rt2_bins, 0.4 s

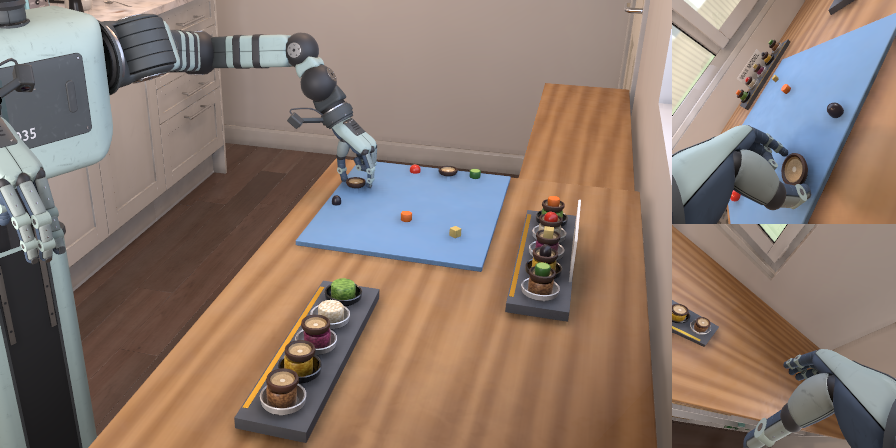R 511 -234 285, 0 0 -100, 100 0 0, 81, tips 13 -10 103, 18 89 104, 3 90 105, -11 90 102. L 258 556 25, 0 0 -100, -99 -15 0, 28, tips 13 -12 104, 13 -69 106, 5 -36 62, -8 -34 56. Base. Camera 1221 -558 639, -61 66 -43, 74 67 0

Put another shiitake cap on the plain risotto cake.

0 128 128 128 128 128 128 0 128 128 128 128 128 128 128 128 128 128 128 128 128 128 128 128 128 128 198 128 124 128 128 134 128 128 128 128 128 128 128 128 128 128
